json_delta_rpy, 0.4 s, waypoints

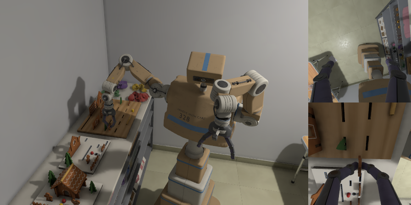R 159 -585 87, 6 3 -100, -30 95 1, 1, tips 0 -9 146, 0 9 147. L 398 187 400, 0 0 -100, 0 -100 0, 126, tips 0 75 146, 0 -74 147. Base. Camera 1212 296 1094, -76 -39 -51, -47 88 3

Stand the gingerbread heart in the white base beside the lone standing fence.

{"right": {"position": {"x": 94.9, "y": 12.1, "z": -5.4}, "rotation": {"roll": 1.3, "pitch": -2.3, "yaw": -0.1}, "thumb": {"thumb_x": 0.0, "thumb_y": 10.6, "thumb_z": -4.6}, "index": {"index_x": 0.0, "index_y": -17.0, "index_z": -8.0}}, "left": {"position": {"x": 0.7, "y": 0.3, "z": -0.2}, "rotation": {"roll": -0.1, "pitch": 0.0, "yaw": 0.0}}, "base": {"forward": -0.4, "left": 0.0, "turn_left": 0.0}}
